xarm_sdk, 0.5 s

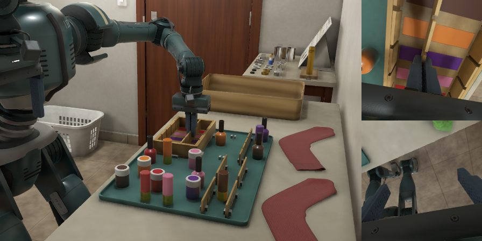R 310 -301 270, 0 0 -100, 0 -100 0, 110. L 355 333 42, 1 0 -100, -99 -16 -1, 3. Base. Camera 886 -786 520, -43 84 -33, 89 46 2
right.set_servo_cartesian([310.0, -301.1, 269.7, -180.0, 0.0, 0.0])
right.set_gripper_position(850)
left.set_servo_cartesian([354.8, 332.8, 41.9, -179.2, 0.1, -80.6])
left.set_gripper_position(26)
base.move(0.0, 0.0, 0.0)

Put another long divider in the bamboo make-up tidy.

right.set_servo_cartesian([310.1, -300.8, 269.7, -180.0, 0.0, 0.0])
left.set_servo_cartesian([354.8, 332.8, 41.9, -179.2, 0.0, -80.6])
left.set_gripper_position(103)
